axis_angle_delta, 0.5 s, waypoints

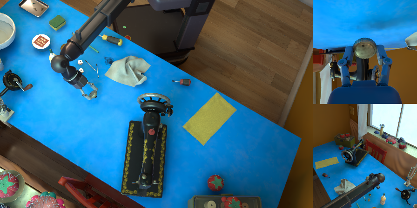R 538 663 47, -53 48 -70, -67 -74 1, 40. Camera 564 1207 1250, -23 -33 -92, -95 26 14

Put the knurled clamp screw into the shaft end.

position: -1.8 1.5 1.3; rotation: 0.73 -0.58 0.36 30.6; gripper: 3.0
